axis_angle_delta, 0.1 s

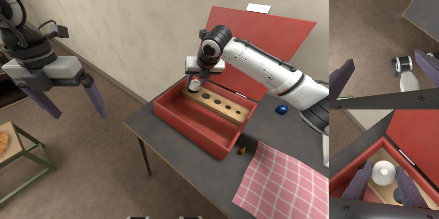R 646 -143 82, 50 -2 -87, -3 -100 0, 51. L 400 251 148, 0 0 -100, 0 -100 0, 128. Head 0 48. Camera 149 0 444, 67 0 -74, 0 -100 0

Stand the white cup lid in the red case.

right position: 0.2 0.1 -0.8; rotation: 0.09 -0.10 0.99 0.1; gripper: 4.9
left position: 0.0 0.0 0.0
